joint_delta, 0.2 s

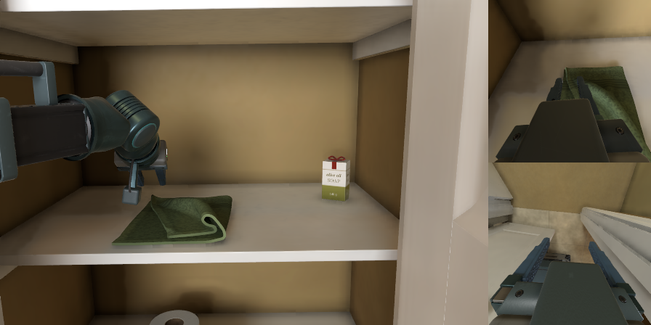R joints 0 153 189 0 -90 0, 793 -169 785, 0 0 -100, 0 -100 0, 80. L joints 66 78 78 -37 -43 46, 252 879 894, -9 83 -54, 99 10 0, 30. Torso joints 535. Camera 432 131 1065, 0 98 -18, 100 0 -1

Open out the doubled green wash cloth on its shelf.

L461487487440449584500
